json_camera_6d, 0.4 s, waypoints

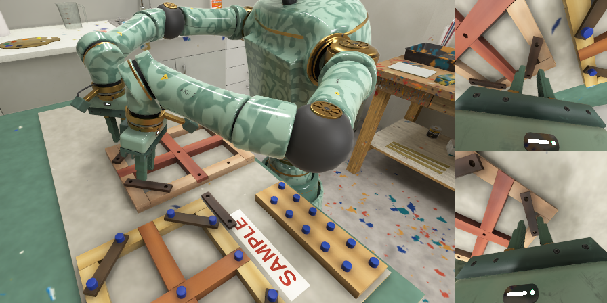R -270 -36 678, -2 80 60, -98 -12 13, 25. L -177 39 568, -19 77 61, -19 58 -79, 25. Base. Camera 454, 1 -80 -60
{"right": {"position": [-0.270, -0.036, 0.678], "rotation": [-0.175, 0.586, -0.791, -0.984, -0.118, 0.131], "gripper": 0.025}, "left": {"position": [-0.177, 0.039, 0.568], "rotation": [0.964, 0.265, -0.032, -0.186, 0.583, -0.791], "gripper": 0.025}, "base": [0.000, 0.000, 0.000]}

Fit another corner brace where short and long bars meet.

{"right": {"position": [-0.270, -0.040, 0.675], "rotation": [-0.175, 0.587, -0.791, -0.984, -0.118, 0.131], "gripper": 0.025}, "left": {"position": [-0.177, 0.039, 0.568], "rotation": [0.964, 0.265, -0.032, -0.186, 0.583, -0.791], "gripper": 0.025}, "base": [0.000, 0.000, 0.000]}
